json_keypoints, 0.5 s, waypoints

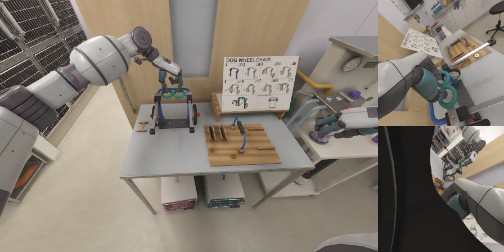R 430 -544 1141, 31 -11 -94, 34 94 0, 33, tips 21 31 153, 34 84 155, 9 84 154. L 761 48 1137, 3 0 -100, -4 100 -1, 21, tips 21 -29 153, 22 -86 155, 9 -54 92. Head -3 47. Camera 125 -4 1536, 68 -3 -73, -5 -100 0
{"right": {"points": [392.1, -529.8, 1253.9, 420.7, -568.3, 1140.8, 438.7, -518.8, 1140.8], "thumb": [21.3, 31.1, 152.8], "index": [33.6, 84.1, 154.7], "middle": [9.0, 84.3, 154.0]}, "left": {"points": [757.7, 49.0, 1256.6, 760.3, 68.9, 1136.5, 761.8, 28.0, 1136.7], "thumb": [21.0, -28.9, 153.1], "index": [22.3, -86.4, 154.6], "middle": [9.0, -54.0, 92.0]}, "head": [-0.051, 0.820]}

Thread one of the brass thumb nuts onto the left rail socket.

{"right": {"points": [391.7, -529.9, 1253.9, 420.2, -568.6, 1140.8, 438.4, -518.8, 1140.8], "thumb": [22.0, 31.6, 152.6], "index": [33.2, 84.4, 154.6], "middle": [8.8, 84.3, 153.9]}, "left": {"points": [704.6, -10.6, 1272.3, 700.9, 7.1, 1152.0, 712.7, -31.9, 1152.8], "thumb": [21.1, -29.2, 153.6], "index": [22.4, -86.0, 154.6], "middle": [8.9, -54.5, 91.7]}}
